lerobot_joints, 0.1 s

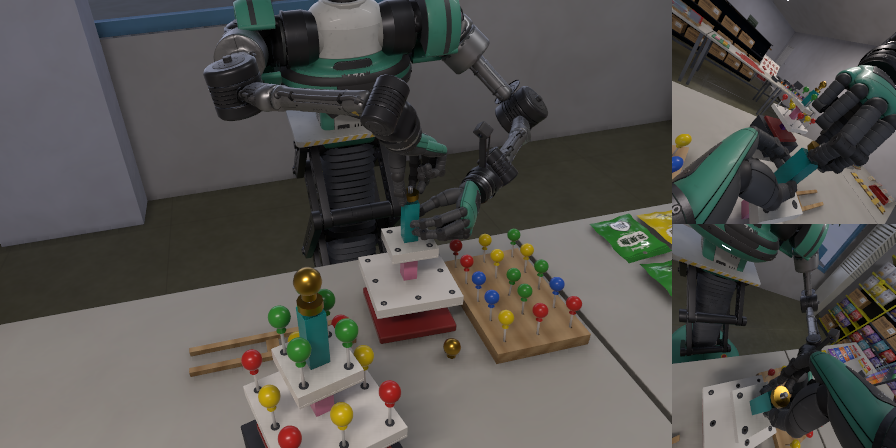R joints 95 14 -81 56 123 -97 -87, 505 -6 282, 0 1 -100, -68 73 0, 34, tips 15 22 125, 23 71 125, 6 71 125, -10 40 66, -21 40 59. L joints 29 41 -40 105 90 -22 39, 508 7 219, -5 -98 -21, -100 5 1, 21, tips 14 -28 124, 23 -63 126, 6 -64 125, -10 -43 56, -22 -42 51. Torso joints 291. Base. Camera 1255 -273 754, -82 15 -56, 21 98 -6
{"right_j1.pos": 94.7, "right_j2.pos": 14.5, "right_j3.pos": -81.3, "right_j4.pos": 55.9, "right_j5.pos": 122.8, "right_j6.pos": -96.7, "right_j7.pos": -87.2, "right_grip.pos": 35, "right_thumb_x.pos": 14.9, "right_thumb_y.pos": 22.1, "right_thumb_z.pos": 124.7, "right_index_x.pos": 23.3, "right_index_y.pos": 70.9, "right_index_z.pos": 125.2, "right_middle_x.pos": 6.3, "right_middle_y.pos": 70.7, "right_middle_z.pos": 125.1, "right_ring_x.pos": -9.9, "right_ring_y.pos": 40.0, "right_ring_z.pos": 65.8, "right_little_x.pos": -20.9, "right_little_y.pos": 39.5, "right_little_z.pos": 59.4, "left_j1.pos": 28.7, "left_j2.pos": 41.4, "left_j3.pos": -40.0, "left_j4.pos": 105.3, "left_j5.pos": 90.4, "left_j6.pos": -22.1, "left_j7.pos": 39.0, "left_grip.pos": 21, "left_thumb_x.pos": 14.3, "left_thumb_y.pos": -27.8, "left_thumb_z.pos": 124.4, "left_index_x.pos": 23.2, "left_index_y.pos": -63.1, "left_index_z.pos": 126.0, "left_middle_x.pos": 5.9, "left_middle_y.pos": -63.8, "left_middle_z.pos": 124.9, "left_ring_x.pos": -10.3, "left_ring_y.pos": -42.9, "left_ring_z.pos": 56.0, "left_little_x.pos": -22.1, "left_little_y.pos": -42.0, "left_little_z.pos": 50.8, "t1.pos": 290.6, "forward.pos": 0.0, "left.pos": 0.0, "turn_left.pos": 0.0}

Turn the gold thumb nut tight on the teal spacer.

{"right_j1.pos": 94.8, "right_j2.pos": 14.4, "right_j3.pos": -81.3, "right_j4.pos": 55.9, "right_j5.pos": 122.7, "right_j6.pos": -96.7, "right_j7.pos": -87.0, "right_grip.pos": 26, "right_thumb_x.pos": 14.9, "right_thumb_y.pos": 28.1, "right_thumb_z.pos": 124.7, "right_index_x.pos": 23.3, "right_index_y.pos": 66.9, "right_index_z.pos": 125.2, "right_middle_x.pos": 6.3, "right_middle_y.pos": 65.7, "right_middle_z.pos": 125.1, "right_ring_x.pos": -9.9, "right_ring_y.pos": 39.9, "right_ring_z.pos": 65.7, "right_little_x.pos": -20.6, "right_little_y.pos": 39.5, "right_little_z.pos": 59.5, "left_j1.pos": 28.7, "left_j2.pos": 41.4, "left_j3.pos": -40.0, "left_j4.pos": 105.3, "left_j5.pos": 90.4, "left_j6.pos": -22.1, "left_j7.pos": 38.9, "left_grip.pos": 6, "left_thumb_x.pos": 14.9, "left_thumb_y.pos": -48.9, "left_thumb_z.pos": 118.1, "left_index_x.pos": 21.2, "left_index_y.pos": -48.1, "left_index_z.pos": 121.0, "left_middle_x.pos": 5.4, "left_middle_y.pos": -55.0, "left_middle_z.pos": 121.2, "left_ring_x.pos": -10.7, "left_ring_y.pos": -42.4, "left_ring_z.pos": 55.8, "left_little_x.pos": -21.4, "left_little_y.pos": -41.2, "left_little_z.pos": 51.5, "t1.pos": 290.5, "forward.pos": 0.0, "left.pos": 0.0, "turn_left.pos": 0.0}
